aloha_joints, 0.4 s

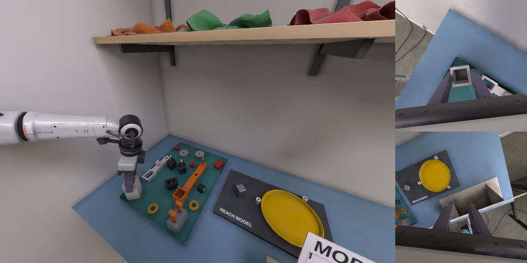R joints 142 64 -108 115 -57 108 -87, 334 -299 323, 0 0 -100, -65 -76 1, 40. L joints 112 65 -123 111 -90 88 -17, 384 385 77, -12 21 -97, 87 49 0, 48. Torso joints 339. Base. Camera 155 29 530, 80 27 -54, 32 -95 0
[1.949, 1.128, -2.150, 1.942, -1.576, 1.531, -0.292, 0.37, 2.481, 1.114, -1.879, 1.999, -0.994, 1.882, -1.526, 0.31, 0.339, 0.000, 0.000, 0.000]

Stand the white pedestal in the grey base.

[1.981, 1.135, -2.127, 1.951, -1.552, 1.577, -0.299, 0.29, 2.482, 1.117, -1.879, 2.001, -0.994, 1.883, -1.526, 0.32, 0.339, 0.000, 0.000, 0.000]
